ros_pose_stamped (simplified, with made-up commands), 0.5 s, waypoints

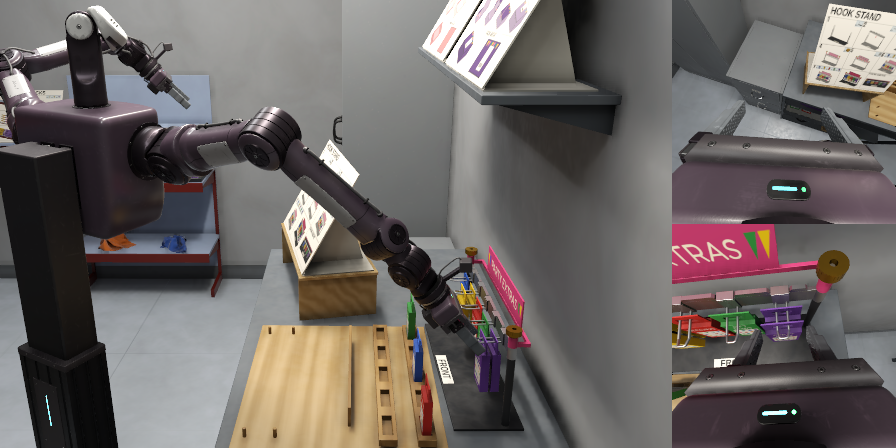R 213 -857 169, 33 -56 -76, -86 -50 0, 63. L 587 220 510, 48 -50 -72, -72 -69 0, 110. Base. Camera -929 -1208 827, 81 48 -33, 51 -86 0
right_pose: {position: {x: 0.2132, y: -0.8571, z: 0.1691}, orientation: {x: 0.814, y: -0.467, z: 0.300, w: 0.172}}
right_gripper: {position: 0.0631}
left_pose: {position: {x: 0.5868, y: 0.2197, z: 0.5102}, orientation: {x: 0.853, y: -0.363, z: 0.346, w: 0.146}}
left_gripper: {position: 0.1100}
base: {forward: 0.0000, left: 0.0000, turn_left: 0.000}

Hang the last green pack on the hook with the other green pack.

right_pose: {position: {x: 0.2275, y: -0.8024, z: 0.1991}, orientation: {x: 0.817, y: -0.467, z: 0.294, w: 0.169}}
right_gripper: {position: 0.0741}
left_pose: {position: {x: 0.5868, y: 0.2204, z: 0.5097}, orientation: {x: 0.854, y: -0.362, z: 0.343, w: 0.148}}
base: {forward: 0.0001, left: 0.0001, turn_left: 0.000}
